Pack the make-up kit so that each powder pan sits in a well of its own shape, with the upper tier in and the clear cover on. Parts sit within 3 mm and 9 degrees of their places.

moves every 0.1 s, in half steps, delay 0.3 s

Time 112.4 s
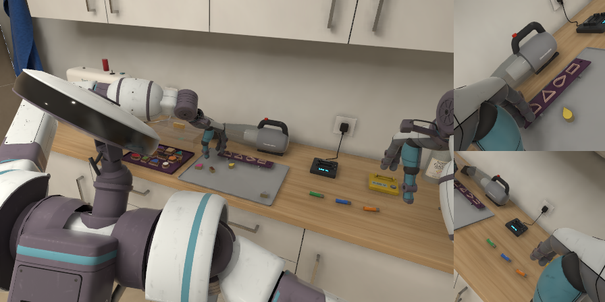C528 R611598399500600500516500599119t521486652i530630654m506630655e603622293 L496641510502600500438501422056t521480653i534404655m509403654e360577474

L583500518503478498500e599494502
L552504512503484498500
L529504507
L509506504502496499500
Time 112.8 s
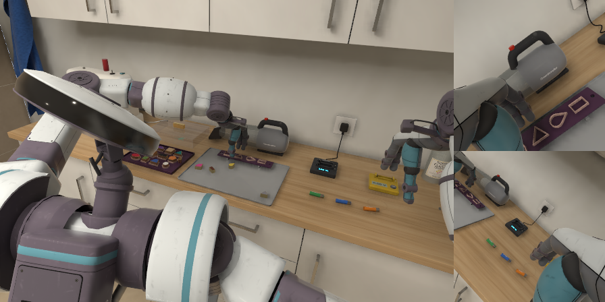C528 R611598399500600500516500599119t521486652i530630654m506630655e603622293 L519641514502600502455502411056t521480653i534404655m509403654e387575478

L503508501
hold
L500504500
hold
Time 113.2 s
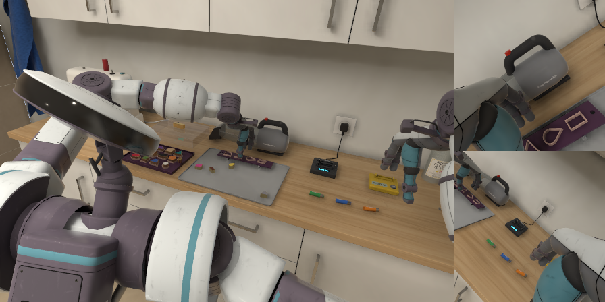C528 R611598399500600500516500599119t521486652i530630654m506630655e603622293 L524642515502600503460504408056t522480653i534404655m509403654e397575478

hold
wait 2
L500508500501500502500
L499516498
L499528498
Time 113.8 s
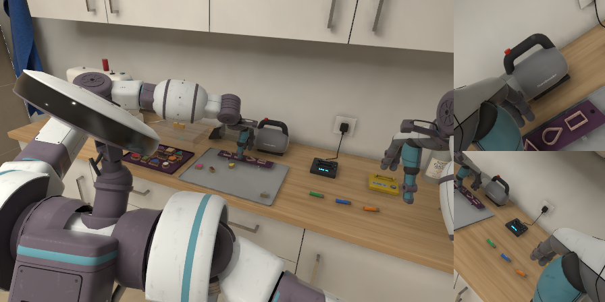C528 R611598399500600500516500599119t521486652i530630654m506630655e603622293 L524643515502600503460504408056t522480653i534404655m509403654e397576478

L498532501
L499526503
L500516500t500498500i500502500m500501500
L502506499502502499500t500494500i500506500m500505500
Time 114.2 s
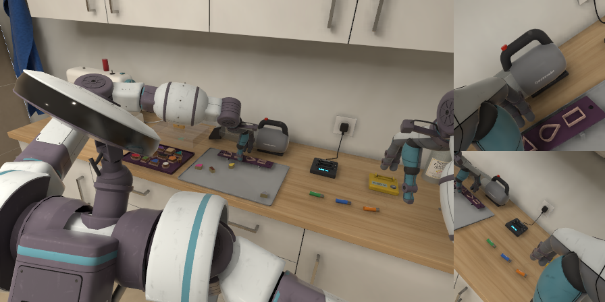C528 R611598399500600500516500599119t521486652i530630654m506630655e603622293 L524647515501600504460504408056t522480653i534404655m509403654e397577478

L500504500
L500502500500500500500t500495500i500506500m500505500
Lt500496500i500506500m500505500
L500500500t500501500i500501500
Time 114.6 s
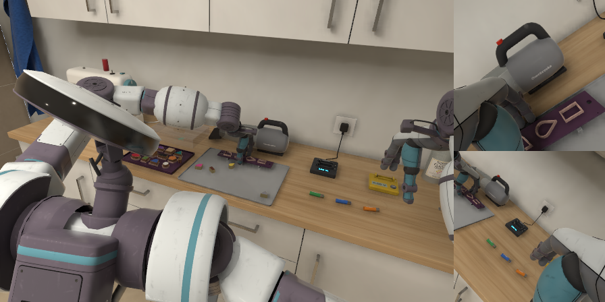C528 R611598399500600500516500599119t521486652i530630654m506630655e603622293 L524650515502600504459505409050t522477653i534407655m509406654e397579479

Lt500497499i500502499m500501500
Lt501488498i499505499m500503499
L500500500t501481496i499509498m500506498
L500492500t501480496i499510498m500507497e501490497
L500482500t501480496i499511498m499509498e500484496
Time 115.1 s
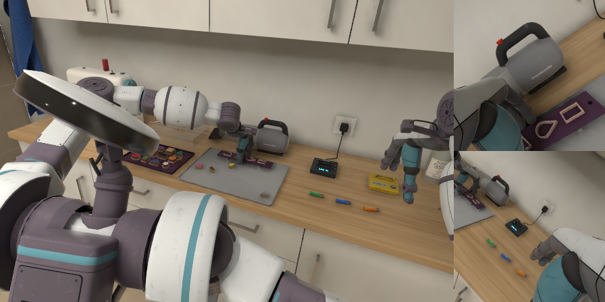C528 R611598399500600500516500599119t521486652i530630654m506630655e603622293 L524650515502600504460504409045t522475653i534411655m509410654e397580479

L500466500e497480495
L499458498t502481496e497480495
L496458500e493482495
L489472501e488484495
L470486503
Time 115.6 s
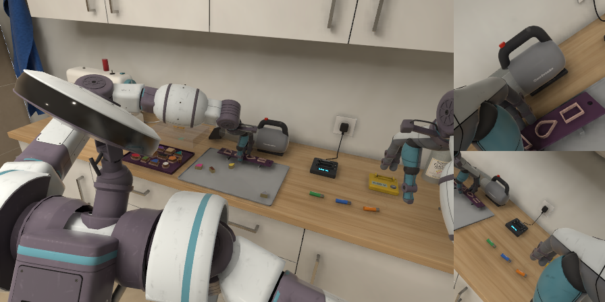C528 R611598399500600500516500599119t521486652i530630654m506630655e603622293 L524647515502600504460504409043t521474653i534411655m509410654e397577478

L448494502
L421500503e426498498
L403500504e408498494
L395500504498500501500e398500490
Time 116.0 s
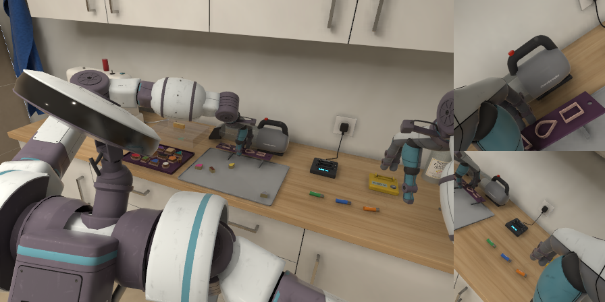C528 R611598399500600500516500599119t521486652i530630654m506630655e603622293 L522641516502600504460504409043t521474653i534411655m509411655e394574478

L392500503e398502486
L393500505497500502500e398504481
L393498505e395504476
L393498505e398506473
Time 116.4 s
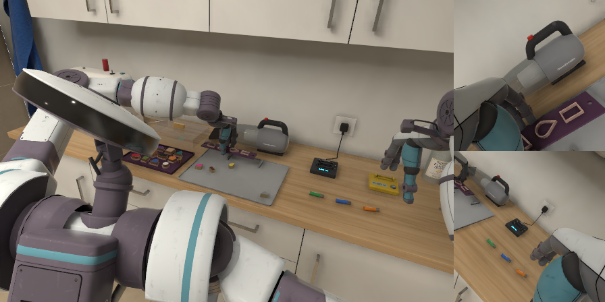C528 R611598399500600500516500599119t521486652i530630654m506630655e602622293 L506641516502600505460505409043t521474653i534411655m509411655e376574477

L393498505e402504468
L393500505e402506463
L393500505e405514461
L393500505496500500500e408516458
